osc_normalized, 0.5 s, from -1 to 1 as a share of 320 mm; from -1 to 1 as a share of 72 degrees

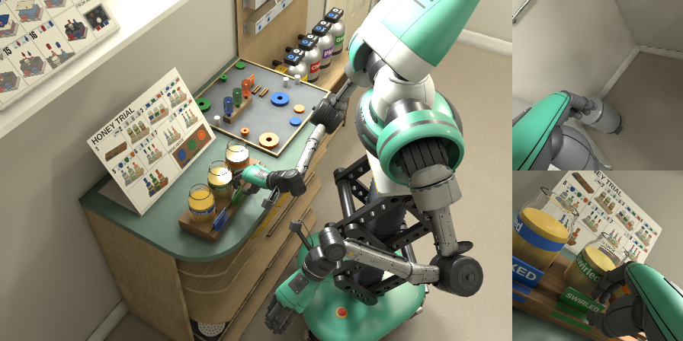R 448 -8 865, 33 -24 -91, 72 -56 41, 16, tips 15 38 124, 21 69 125, 4 70 125, -9 33 68, -19 34 62. L 350 455 970, -1 1 -100, -82 -57 0, 96, tips 15 12 123, 21 -106 124, 4 -106 125, -12 -107 122, -28 -104 102. Base. Camera 448 1001 2083, -3 -67 -74, -100 5 -1

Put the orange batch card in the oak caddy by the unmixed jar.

[-0.151, -0.124, 0.093, 0.002, -0.001, 0.008, 0.66, 0.000, 0.000, 0.000, 0.000, 0.000, 0.000, 0.000, 0.000, 0.000, 0.000, 0.000, 0.000, 0.000, 0.000, 0.000, 0.000, 0.000, 0.000, 0.000, 0.000, 0.000, -1.00, 0.000, 0.000, 0.000, 0.000, 0.000, 0.000, 0.000, 0.000, 0.000, 0.000, 0.000, 0.000, 0.000, 0.000, 0.000, 0.000, 0.000, 0.000]
